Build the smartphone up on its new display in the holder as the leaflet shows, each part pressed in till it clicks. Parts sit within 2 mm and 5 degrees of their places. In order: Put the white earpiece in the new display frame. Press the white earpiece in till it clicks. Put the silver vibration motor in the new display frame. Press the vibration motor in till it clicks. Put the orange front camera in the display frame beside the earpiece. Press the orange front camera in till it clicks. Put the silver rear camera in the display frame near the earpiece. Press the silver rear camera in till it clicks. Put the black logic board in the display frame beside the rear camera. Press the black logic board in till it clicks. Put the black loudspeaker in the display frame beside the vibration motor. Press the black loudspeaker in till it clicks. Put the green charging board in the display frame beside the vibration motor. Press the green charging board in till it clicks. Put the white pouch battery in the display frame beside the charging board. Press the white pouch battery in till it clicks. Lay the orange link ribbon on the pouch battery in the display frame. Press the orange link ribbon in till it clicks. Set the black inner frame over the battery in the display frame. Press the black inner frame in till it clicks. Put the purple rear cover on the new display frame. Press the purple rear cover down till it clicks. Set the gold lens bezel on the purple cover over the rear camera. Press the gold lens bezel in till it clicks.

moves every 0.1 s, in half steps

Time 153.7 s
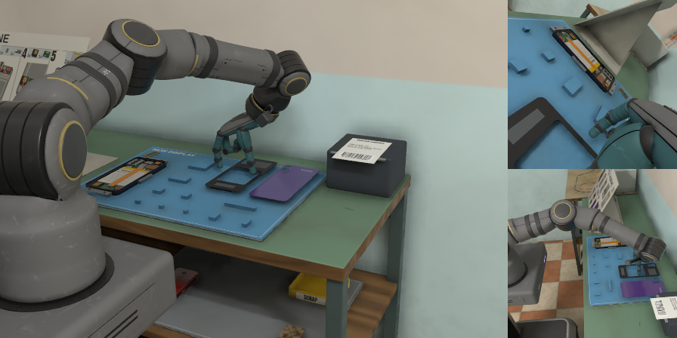C521 R493606528498600501411498546041t513501606i513571606m506538554e459541471

R392470504t499495498i499500499m500499509
R408480503t500497499i500496500
R449490500500500500500t500499499i500495500
hold
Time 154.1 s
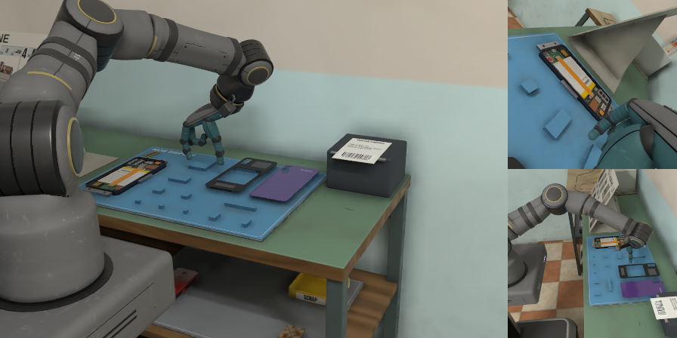C521 R478602529500600502411499545040t513499605i513567605m506537561e446533471

Rt500502499i500495500
Rt500503500i500495500
Rt500504500i500495500
Rt500505500i500495500
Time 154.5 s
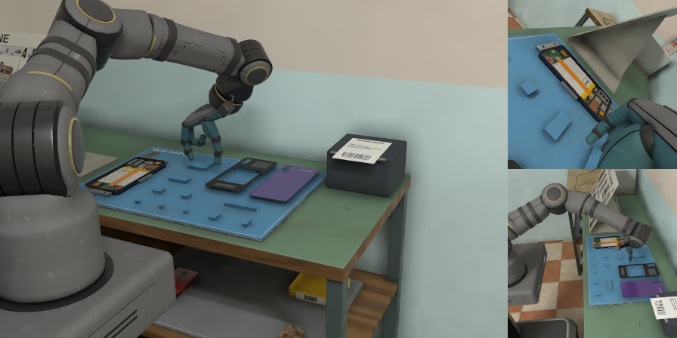C521 R478602529500600502411499545034t513502605i513561605m506537562e446533471

Ri500495500
Rt500504500i500495500
Rt499505500i500495500
Rt499505500i500494500
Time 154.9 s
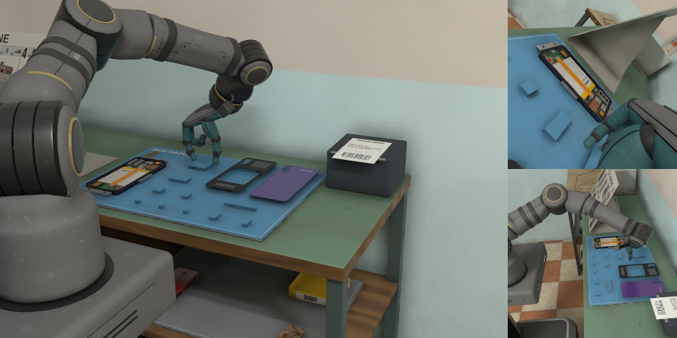C521 R478602529500600502411499545025t513508605i513554606m506537562e446533471

Rt499505500i500494500
Rt500506500i501494500
Rt500506500i501494500
Rt500506500i501494500
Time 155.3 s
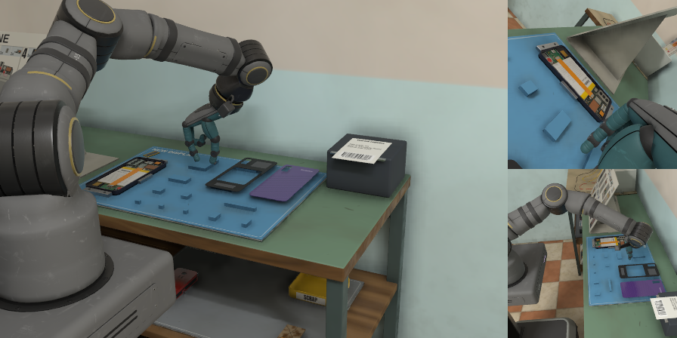C521 R478602529500600502411499545015t513515605i514547606m506537562e446533471

Rt500506500i500494499
Rt500506500i500496499
Rt500506500
Rt500507500
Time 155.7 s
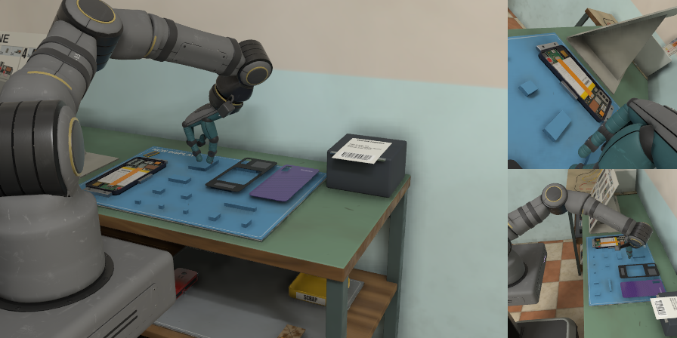C521 R478602529500600502411499545006t513521605i514542605m506537562e446533471

Rt500507500
Rt500506500
R501498498t500502500i499507501
R503492499t500495499i499515500
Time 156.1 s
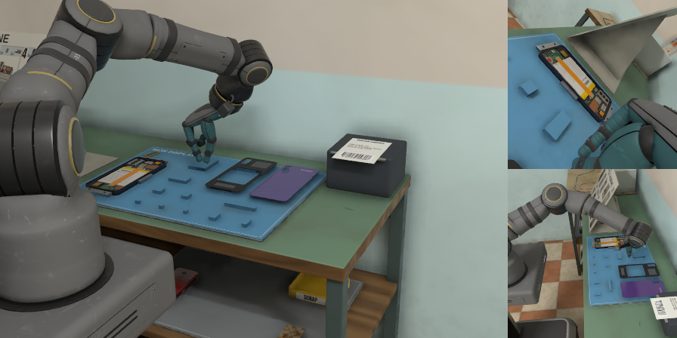C521 R478602529500600502411499545000t513528605i514543605m506537562e446533471

R507488499t500488500i499519500
R519486498t500484500i499521500
R529488496500502500500t500482500i500520500
R540492495t500481500i500519500
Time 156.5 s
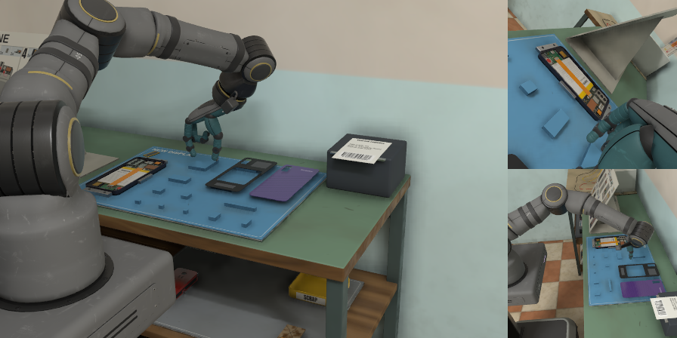C521 R480600529500600502411499545026t513513605i513567606m506537563e447533471

R546498495t500481500i500518500
R551504495499502502500t500483499i500515499
R551510495
R546510495
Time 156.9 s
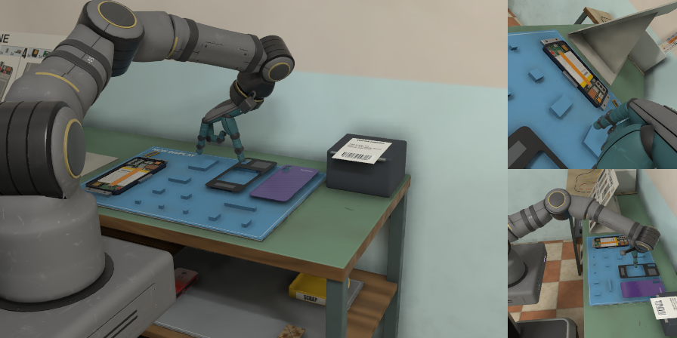C521 R488600528499600502411498546057t513492604i513587605m506537563e454535471

R542512495
R537512497500502500500
R530512497
R525512498
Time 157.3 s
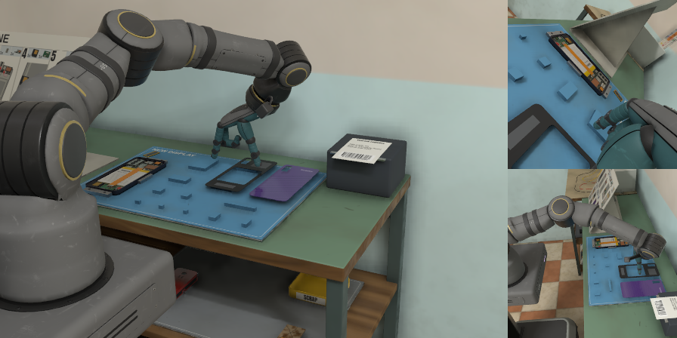C521 R495603527499600501412498547058t513491604i513586605m506537563e460539470

R519510498
R512508499
R507506499
hold
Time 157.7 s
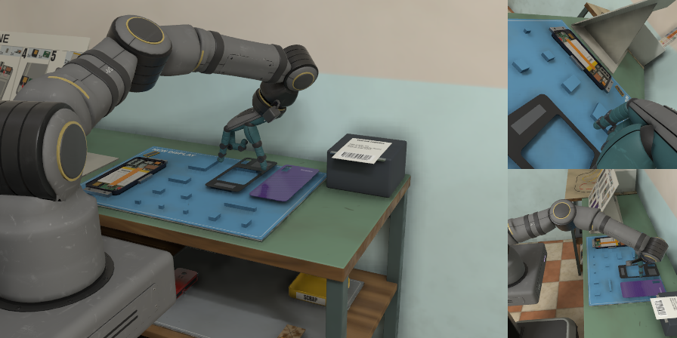C521 R498604527499600501412498547058t513491604i513586605m506537563e463541470

hold
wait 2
R500498500497500501500
hold
R499498497
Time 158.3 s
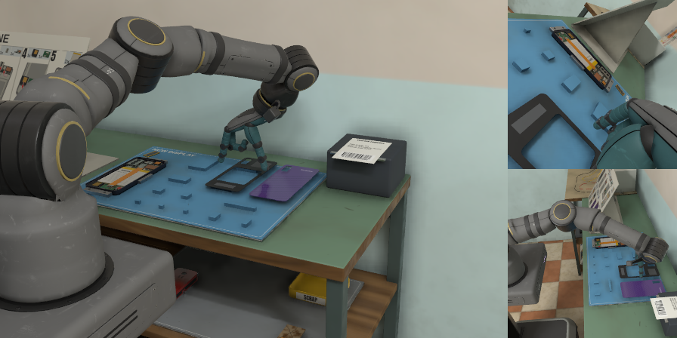C521 R498604527499600501412498547058t513491604i513586605m506537563e463541470

R499500497
hold
hold
R502510501t500502501i500499500
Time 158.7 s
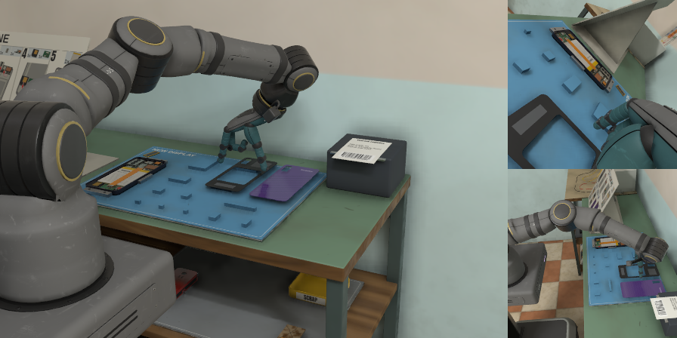C521 R497604527498600500412498547058t513491604i513586605m506537563e463541470

R502520501503500499500
R502526501
R500526500i500503499
R500518500
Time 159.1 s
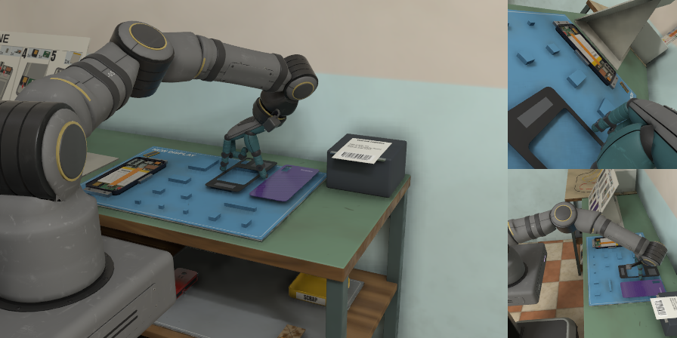C521 R497609527499600501412498547054t513493604i513582606m506537563e463543470

R503512499
hold
R501502498
hold
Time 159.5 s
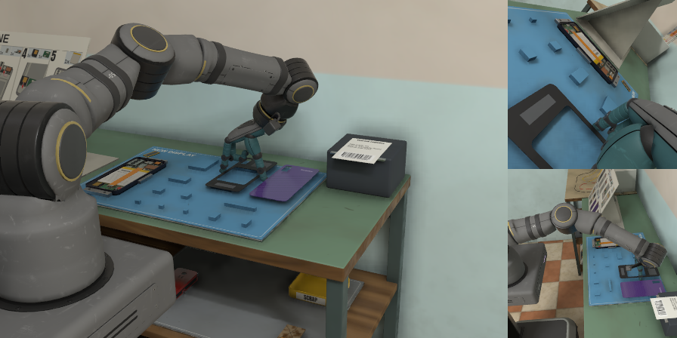C521 R498610527499600501412498547055t513493604i513583606m506537563e463544470

Rt500506500i500497500
Ri500497500
Ri500498499
Rt500503501i500502500
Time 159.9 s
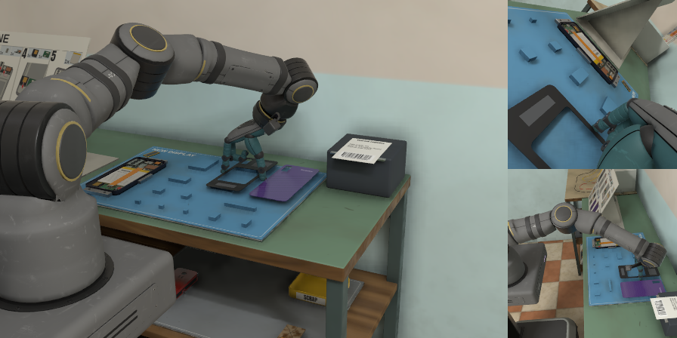C521 R498610527499600501412498547051t513495604i513581606m506537563e463543470

Rt500507502i500497501m500500498
Rt500508502i500496501m500500497
Rt500509502i500495501
Rm500500497
Rm500500497
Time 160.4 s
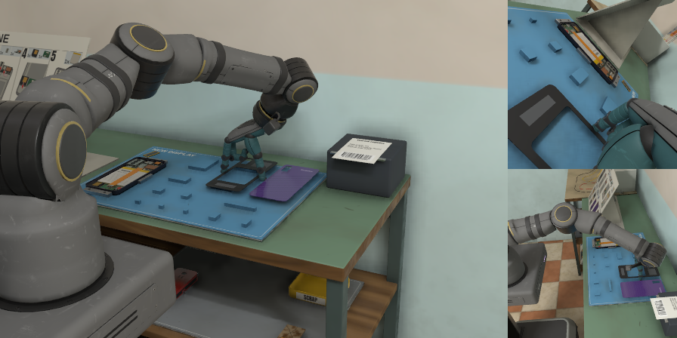C521 R498610527499600501412499547050t512496605i513581606m506537559e463543470

hold
Rt500507501m500500497
hold
R500500500
R500498500m500500498
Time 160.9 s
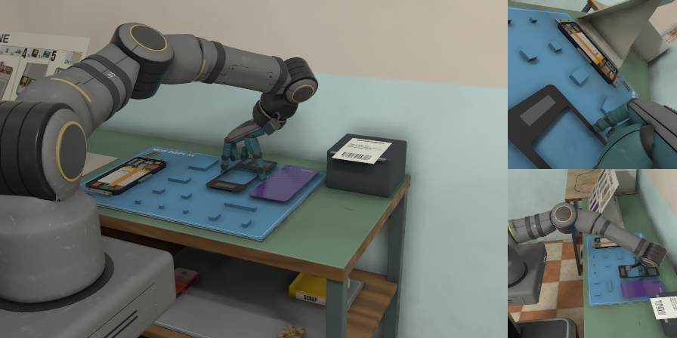C521 R498610527499600501412499547050t512496605i513581606m506537555e463543470

R500492500
R502486501
R502484501
hold
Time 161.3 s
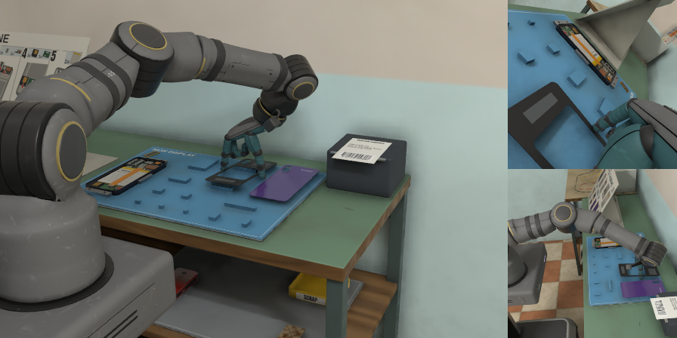C521 R498608527499600501412498547050t512497605i513581606m506537554e463543470

hold
hold
hold
R480486500
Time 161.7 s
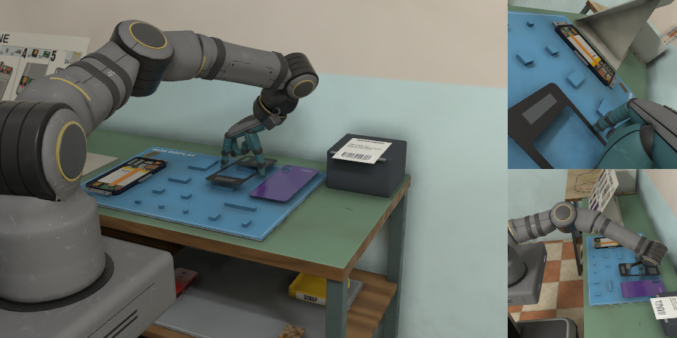C521 R498607527499600501412498547049t512497605i513581606m506537554e463542470

R458474500502500501500
R416466505504500500500
R382470506505498498500
R355476507505498498500e374442491
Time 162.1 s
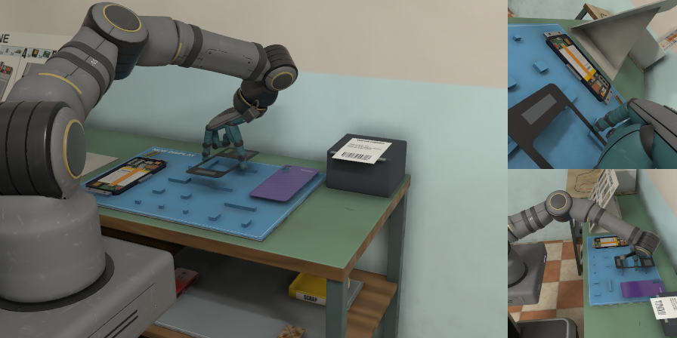C521 R486603528499600504412498547049t512497605i513581606m506537554e452535471

R344484506505498498500e372448480
R344490506505498498500e381454471
R347494506505498498500e395460464
R365500505505498498500e413470464
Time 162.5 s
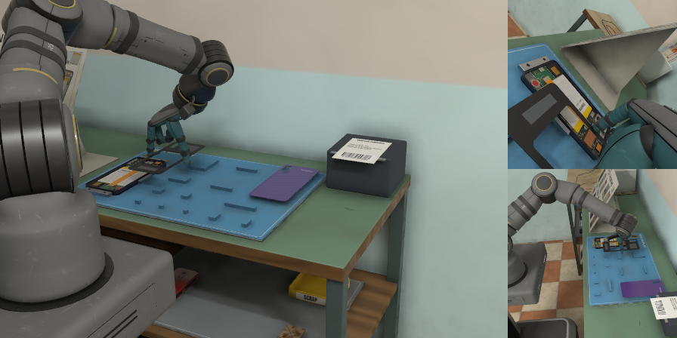C521 R459601530501600508411497546049t512497605i513581606m506537554e431526467

R387504505505498498500
R423508504504498500500
R451510501
R476508500502500501500
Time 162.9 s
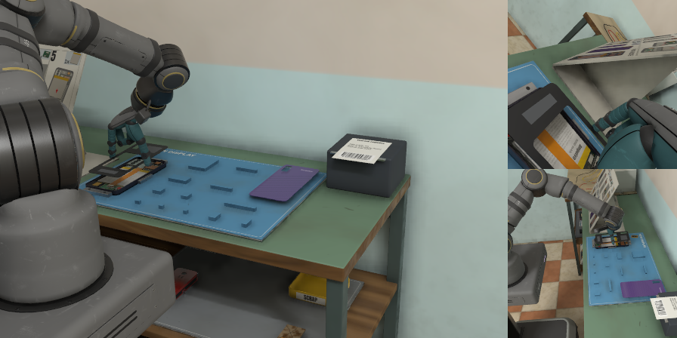C521 R442602531502599510411497545049t512497605i513581606m506537554e421523462

hold
hold
hold
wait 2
R504498502
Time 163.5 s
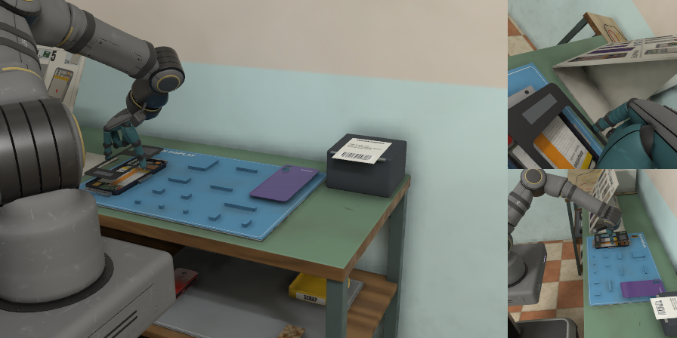C521 R441603531502599511411497545049t512497605i513581606m506537554e420523462

hold
hold
hold
R503508499503500499500
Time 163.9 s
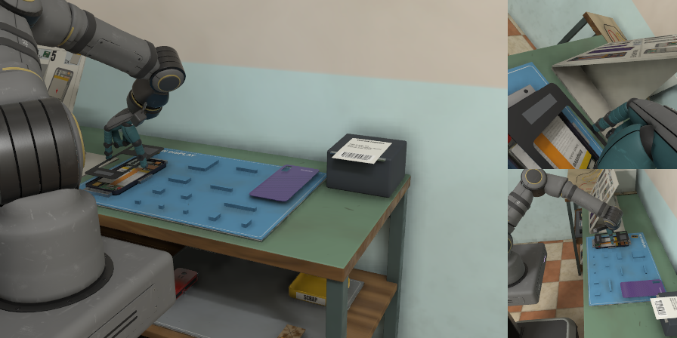C521 R441603531502599511411497545049t512497605i513581606m506537554e421523462

R504518497
R504524497503500499500
R503522499
R501516498
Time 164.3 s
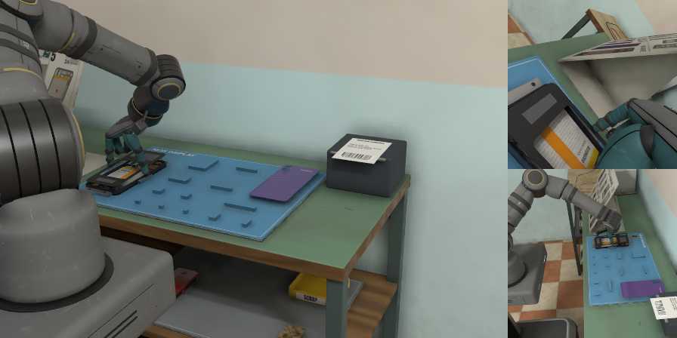C521 R442607531502599512411497545049t512497605i513581606m506537554e421525463

R501512498t500504501
Rt500501500i500498500
Rt500499500i500501500
Rt500499500i500502500
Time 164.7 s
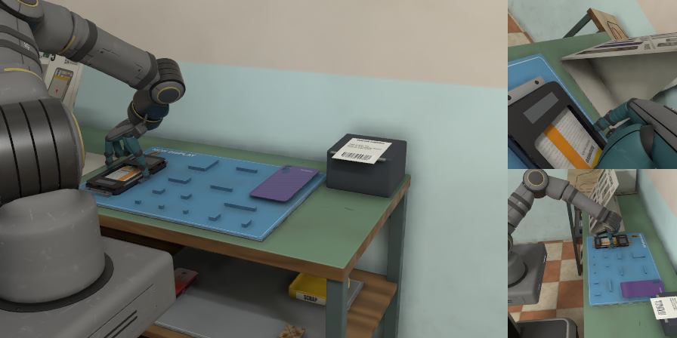C521 R441608531502599512411497545051t512496605i513582606m506537554e421525463

hold
hold
R502498501498500499500
R501494503488498503500
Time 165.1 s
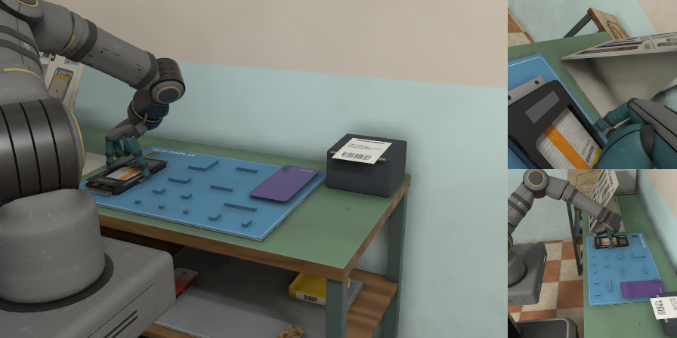C521 R441608531503599511411497545052t512495605i513582606m506537554e421525463

R503490504476498504500i500501500
R503490504478500505500
Ri500502499
Ri500501500
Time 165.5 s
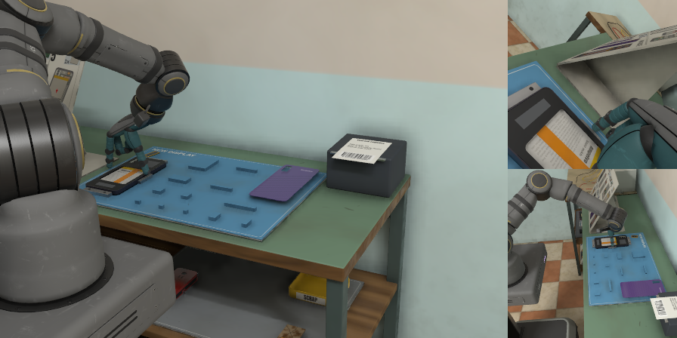C521 R442606531500600500411500545052t512495605i513583606m506537554e423527465

Rt500498500m500500503
Ri500502500m500500505
Rt501498499m500500505
R501496498i500502500m500500505
